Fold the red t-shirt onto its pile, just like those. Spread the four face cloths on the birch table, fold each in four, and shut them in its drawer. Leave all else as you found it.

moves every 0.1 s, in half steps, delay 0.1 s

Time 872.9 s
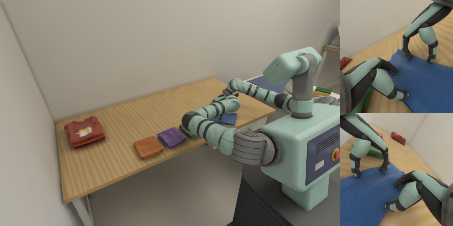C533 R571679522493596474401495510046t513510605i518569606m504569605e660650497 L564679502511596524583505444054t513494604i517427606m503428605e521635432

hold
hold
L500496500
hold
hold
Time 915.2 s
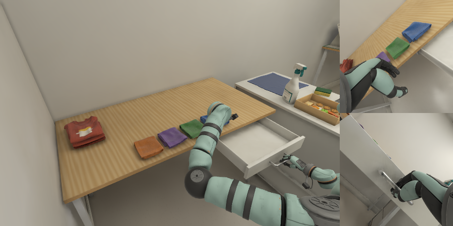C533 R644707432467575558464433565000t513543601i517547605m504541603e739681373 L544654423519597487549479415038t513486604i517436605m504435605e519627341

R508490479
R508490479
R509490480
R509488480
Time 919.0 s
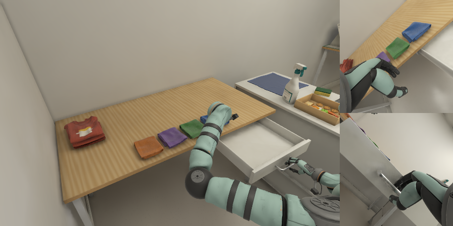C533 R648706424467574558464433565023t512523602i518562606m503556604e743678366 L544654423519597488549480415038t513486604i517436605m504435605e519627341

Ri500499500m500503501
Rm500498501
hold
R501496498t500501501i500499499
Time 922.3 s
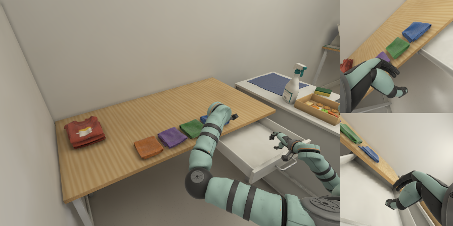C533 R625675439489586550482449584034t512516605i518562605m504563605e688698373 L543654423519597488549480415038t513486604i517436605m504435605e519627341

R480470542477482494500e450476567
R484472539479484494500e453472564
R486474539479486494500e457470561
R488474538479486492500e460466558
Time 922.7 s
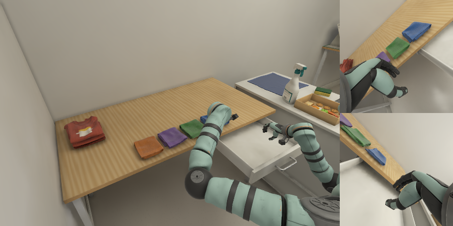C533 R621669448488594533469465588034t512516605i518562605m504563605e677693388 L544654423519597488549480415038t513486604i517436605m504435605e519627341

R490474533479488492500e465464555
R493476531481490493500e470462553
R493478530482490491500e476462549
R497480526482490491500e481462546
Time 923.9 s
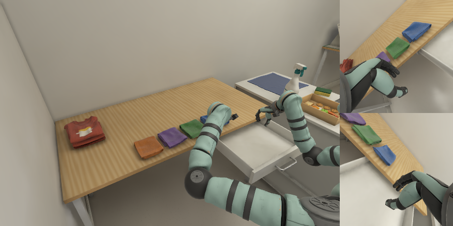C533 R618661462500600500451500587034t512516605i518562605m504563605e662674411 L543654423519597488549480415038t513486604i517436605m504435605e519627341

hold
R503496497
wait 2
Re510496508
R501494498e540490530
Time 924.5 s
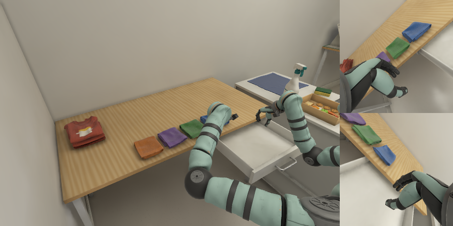C533 R618661462500600500451500587034t512516605i518562605m504563605e662674411 L543654423519597488549480415038t513486604i517436605m504435605e519627341

Re576476555
Re594462564
Re594448564
R503496497e590434558
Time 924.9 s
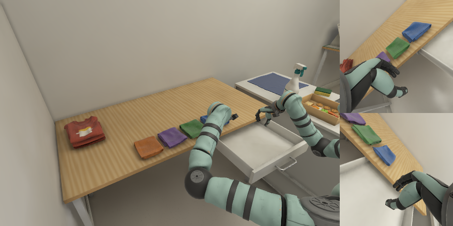C533 R618660462500600501451500587034t512516605i518562605m504563605e676670420 L544654423519597488549480415038t513486604i517436605m504435605e519627341

Re581424551
Re572416543
Re559412536
Re549408529
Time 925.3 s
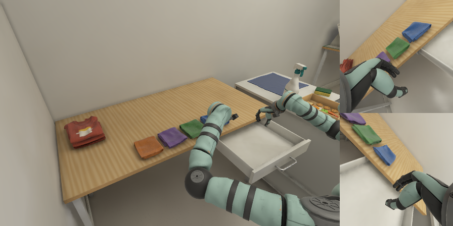C533 R618660462500600501452500587034t512516605i518562605m504563605e693653432 L544654423519597488549480415038t513486604i517436605m504435605e519627341

Re539406521
R503496499e528422512
Re512460507
hold
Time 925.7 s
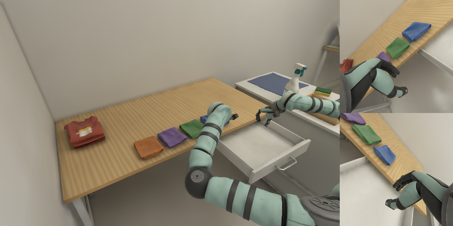C533 R618660462500600501452500587034t512516605i518562605m504563605e703634437 L544654423519597488549480415038t513486604i517436605m504435605e519627341

hold
hold
hold
B502502500
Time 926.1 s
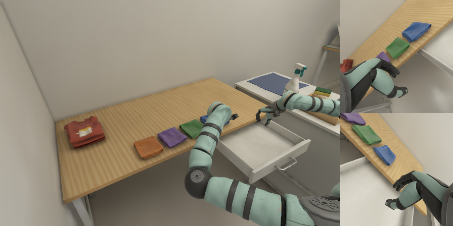C533 R618660462500600500451500587034t512516605i518562605m504563605e703632437 L544654423519597488549480415038t513486604i517436605m504435605e519627341

B508508500
B515515500
B522521500
B529527500
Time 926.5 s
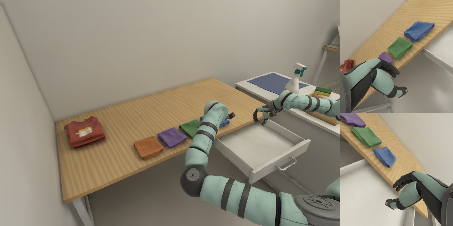C533 R613660463499600500451500587034t512516605i518562605m504563605e698632438 L538654425519597488549480415038t513486604i517436605m504435605e514627343

B535533500
B539537500
B543540500
B546543500
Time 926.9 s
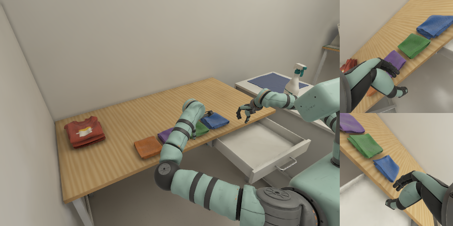C533 R591661470500600500451500587034t512516605i518562605m504563605e679632444 L516654431519597488549480415038t513486604i517436605m504435605e495627349

B547545500
B548546500
B548546500
B546544500
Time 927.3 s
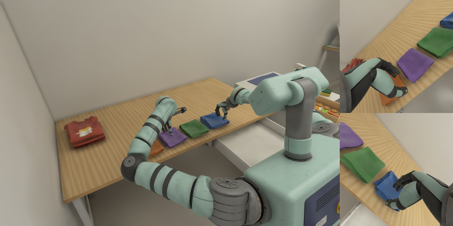C533 R563661479500600500451500587034t512516605i518562605m504563605e651632453 L488654440519597488549480415038t513486604i517436605m504435605e467627357

B543541500
B540537500
B535533500
B529528500
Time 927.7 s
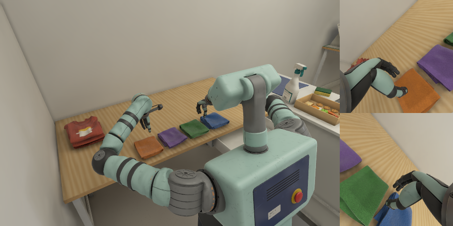C533 R538660486500600500451500587034t512516605i518562605m504563605e626632461 L463654448520597488549479415038t513486604i517436605m504435605e441627365

B523522500
B517516500
B510509500
hold
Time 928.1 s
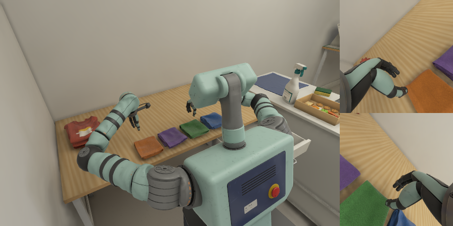C533 R525660490500600500451500587034t512516605i518562605m504563605e612632465 L451654451520597488549479415038t513486604i517436605m504435605e427627369

hold
hold
hold
hold
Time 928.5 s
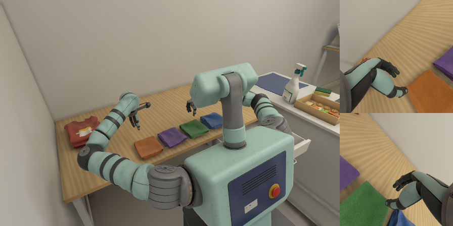C533 R526660490500600500451500587034t512516605i518562605m504563605e611632465 L451654451519597488549480415038t513486604i517436605m504435605e426627370

R498498499
hold
hold
R501502498498500499500 L504504499t500504500i500496500m500497500
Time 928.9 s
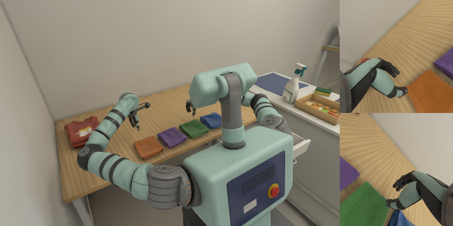C533 R525660490500600500451500587034t512516605i518562605m504563605e610632465 L451654451519597488549479415038t513486604i517436605m504435605e426627370

R496508501495500496500 L506512500499500502500
R493512502491500495500 L506518502497502503500
R493512502491500495500 L506520502497502503500
R493512502491500495500 L509522503499500504500
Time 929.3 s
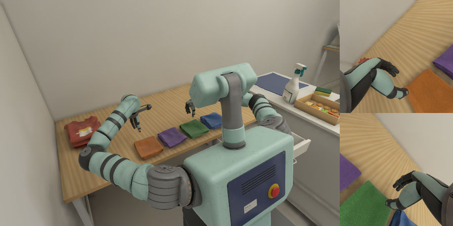C533 R524663491503600495452506587034t512516605i518562605m504563605e608633466 L452658452518597486548479415044t513489604i518432605m503432605e427628371

R493514502491500497500 L510524502499500504500
R493516502489500496500 L510526502499502504500
R493518502489498494500 L509526503497502503500
R493518502489498494500 L509526505497502503500
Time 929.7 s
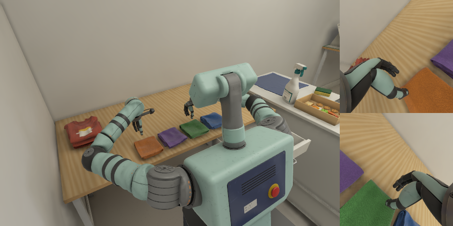C533 R523667491507599487452515586034t512516605i518562605m504563605e605634466 L454664453515598484548479415045t513489604i518432605m503432605e428631372

R492516504489500494500 L509526503499502504500
R493514502489500494500 L510524502499500504500
R495512502491500495500 L508520501499500504500
R496510501493500495500 L506516502499502504500
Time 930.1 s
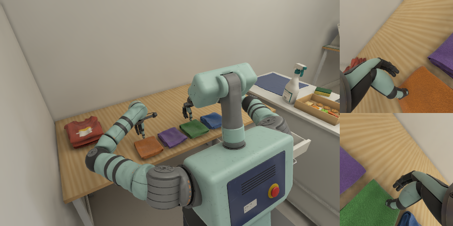C533 R521671492512597479452524584034t512516605i518562605m504563605e601635466 L455671454512598482548478415045t513489604i518432605m503432605e430634374

R496508501495500496500 L506514502
L504506499499500502500
hold
L501496498500500500500
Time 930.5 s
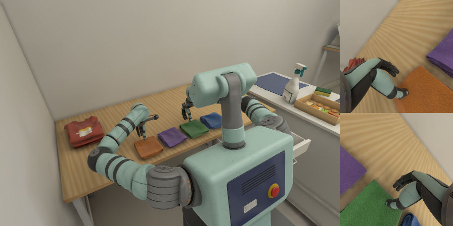C533 R520673492514596475453528584034t512516605i518562605m504563605e598635466 L456673455510598481548479415045t513489604i518432605m503432605e431636375

hold
R501498498 L501498498
R501504498 L501504496
R501510496 L501508496
R501514496 L501512496
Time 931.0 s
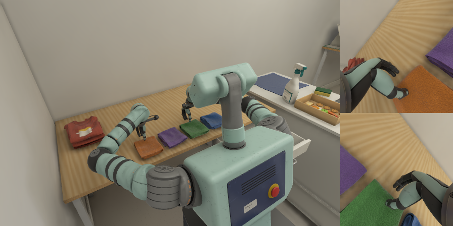C533 R520674492514596476453528584034t512516605i518562605m504563605e598636466 L456674455511598481548478415045t513489604i518432605m503432605e431636375

R501514496500500500500 L501516496
R501516496 L501518496
R501516496 L501516496
R501514496 L501514496
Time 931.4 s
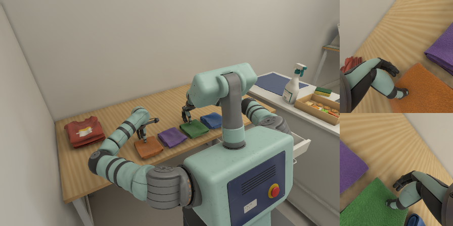C533 R520679492514596475453528583034t512516605i518562605m504563605e598638466 L456679454511598481548478415045t513489604i518432605m503432605e431638375

R501510498 L501510498
R501504498 L501504498
hold
Lt500500501
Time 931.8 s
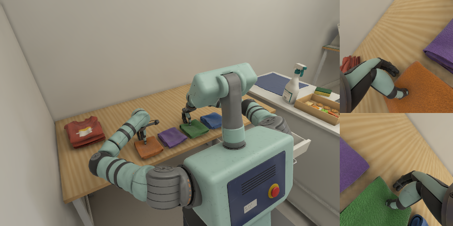C533 R520681492514596475453528583034t512516605i518562605m504563605e598639465 L456681454511598481548478415045t513489604i518432605m503432605e431640374

hold
Rt500503500i500498500m500497500 Lt500497500i500503500m500503500
R503498497t500505500i500496500m500495500 L503498497t500495500i500505500m500505500
R504496495m500495500 L504496495
R503496492t500505500i500496500m500495500 L503496492t500495500i500505500m500505500
R503496492t500505500i500496500m500495500 L502496494t500496500i500505500m500505500
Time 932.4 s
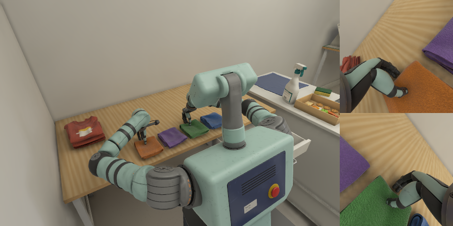C533 R521681491514596475453528583026t513519605i518559605m504558605e599639465 L457681454510598481548478415037t513486605i517436605m504437605e431640374

Rt500505500i500496500m500495500 L502496494t500496500i500505500m500505500
R504498495t500505500i500496500m500495500 L504496495t500496500i500505500m500505500
R505496493t500505500i500496500m500495500 L505498493t500495500i500505500m500505500
Rt500505500i500496500m500495500 L503496492t500495500i500505500m500505500
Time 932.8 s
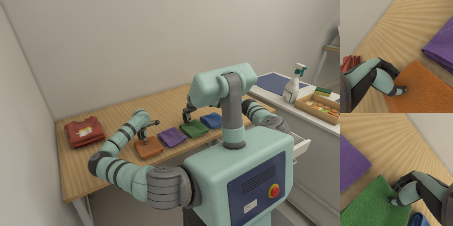C533 R521681490514596475453528584016t513524605i518554605m504552605e599639465 L457681453511598481548478415028t513483605i517442605m504443605e431640374

R502496494t500505500i500496500m500495500 L502496494t500495500i500505500m500505500
R503496492t500506499i500496500m500494499 L502496494t500495500i500505500m500505500
Rt500507499i500495500m500494499 L502496494t500494500i500505500m500505500
R504498495t500508499i500495500m500494500 L502496494t500494500i500505500m500505500
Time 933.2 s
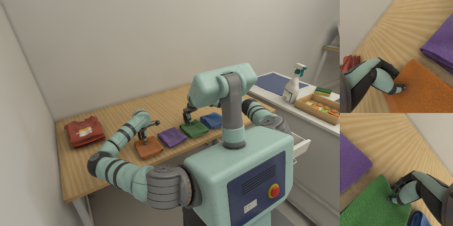C533 R522680489514596475453528583010t513527605i518551606m504548606e600639466 L457680452511598481548478415017t513478605i517448605m504448605e430640373

Rt500503500i500494500m500494500 L505498493t500493500i500506500m500505500
Rt500503499i500493499m500499499 L505498493t500493500i500506500m500505500
Ri500492499 L502496494t500491499i500507499m500506499
Ri500492499 L502496494t500496499i500508499m500506500
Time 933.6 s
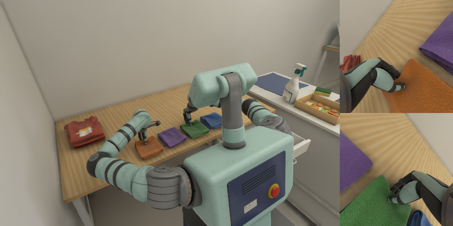C533 R522680489514596475453528583008t512525606i518547606m503545606e601639466 L458680451510598481548478415011t513475606i518452607m503452606e430639373

Ri500492498 Li500509498m500507499
Rt501512497i499493498m500497499 Li500504499m500507499
Rt502525491i498486494m500493497 Lm500507499
Rt504537483i497478489m501489495 Lt501478494i499511496m501506497
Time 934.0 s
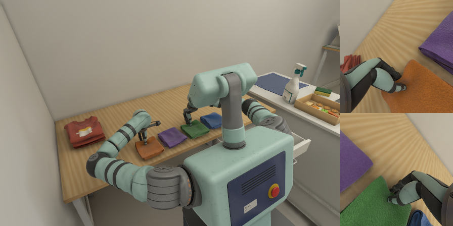C533 R522680489514596475453528584007t512525606i519544606m503546605e601639466 L458680450510598481548478415009t513478606i518456606m503457606e430639372

Rt505539480i496476487m501488494 Lt503465487i498518491m501509494
Rm501488494 Lt505456479i497524487m501512492
Rt505539480m499488494
hold
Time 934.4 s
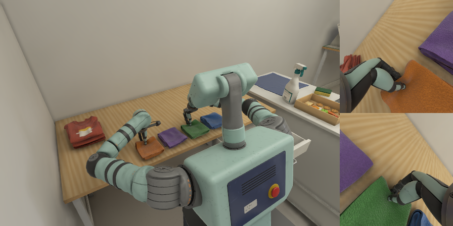C533 R522680489514596475453528584004t513527605i518543606m507544605e601639465 L458680450511598481548478415005t513475606i518458606m504458606e430639372

Ri497476486 Li497524486
Lm500513492
R501494498i497475486 L503494499499500497500
R501488496 L503488497i497525486
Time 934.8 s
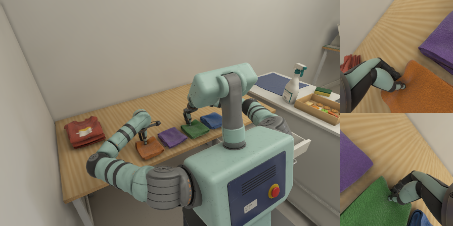C533 R522680489514596475453528583004t513528605i518543606m506545605e600639465 L458680450511598481548478415005t513475606i518458606m504458606e430639372

R501482496498500499500 L501484496t505459479
R504476495 L501478496498500499500
R505474493 L502474494
R502472494 L503474492498500499500
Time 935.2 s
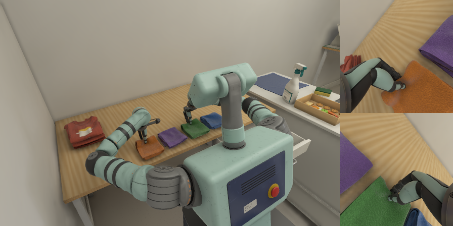C533 R523676489514596475453529583003t513528605i518543606m506545605e601637466 L459676450512597479548476415005t513475606i518458605m504458606e430637373

R502472494498500499500 L505472493496500499500
R502474494 L502472494496500499500
R502474494 L501474496
R502474494499500497500 L503476497499500497500
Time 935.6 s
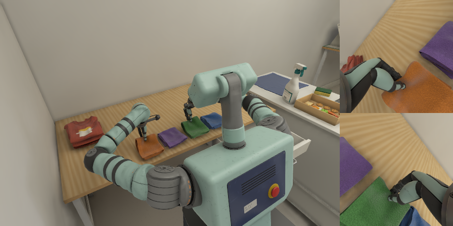C533 R523671488515595474453530583003t513528605i518543606m506545605e601633467 L459671449513597477547474416005t513475606i518458605m504458606e429633373

R504478495 L504478495497500497500
R504482495498500499500 L502482494
R501486496 L501486496
hold
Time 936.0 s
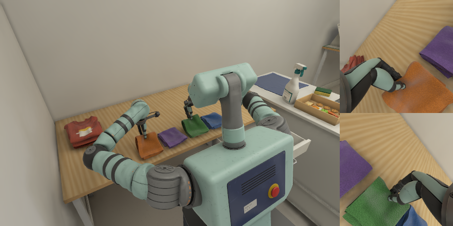C533 R523667487515595473453531583003t513527605i518543606m506545605e601630467 L460667448514596476547472416005t513475606i518458605m504458606e429631374

hold
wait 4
R499498497
hold
hold
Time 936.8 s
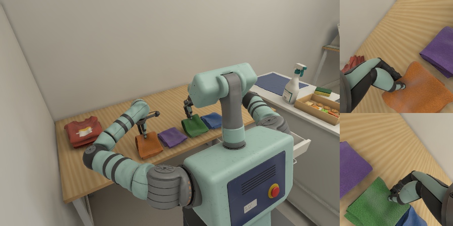C533 R523667487515595473453531583003t513527605i518543606m506545605e600630467 L460667448514596476547472416005t513475606i518458605m504458606e429630374

hold
R503488497 L502488494498500499500
R505478493 L505480491
R506472489 L506474489496500501500
R505470485498500499500 L507470488
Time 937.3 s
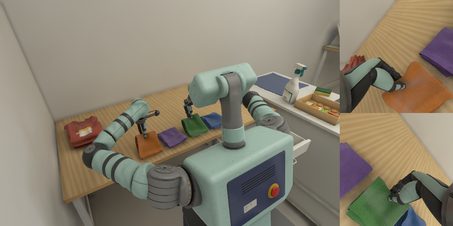C533 R523665487515595473453531583003t513527605i518543606m506545605e601629467 L460665448515596475547471416005t513475606i518458605m504458606e429629374

R505468485 L507468486496500499500e501488504
R506468483498500499500 L510468484495500496500
R508468479496500499500 L510470484495500496500
R508468479 L509468482494500498500
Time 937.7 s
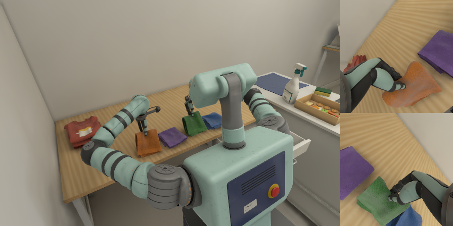C533 R525659483516595472453532582003t513527605i518543606m506545605e602625468 L462659445516595472546468417005t513475606i518458605m504458606e428624374

R508468477496500499500 L512468483494498498500
R505470474494500498500 L514470484495498496500
R503472474494500498500 L516472486496500494500
R501476473494502500500 L519474490498500495500
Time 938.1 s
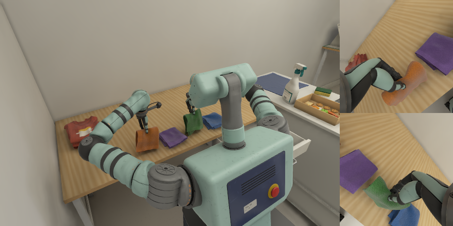C533 R526652478517593469454536581003t513527606i518543606m506544605e603618468 L465652441518593468546463419005t513475606i518458605m504458606e428618374

R501478473493502502500 L519478490498498495500
R501480475493502502500 L519480490498498493500
R500482477t505539479 L518482492498498493500
R501486481496500501500e494500500 L515486493
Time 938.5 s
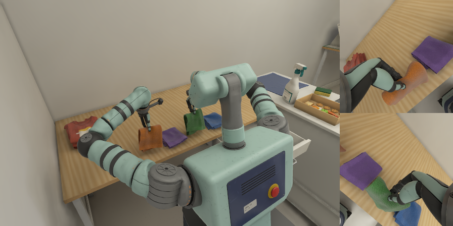C533 R526648473516592464455539580003t513527606i518542606m506544605e603615467 L468648439522592467545461420005t513475606i518459605m504458605e428615374

R500490487496500501500e496506501 L510492495499500497500
hold
hold
hold
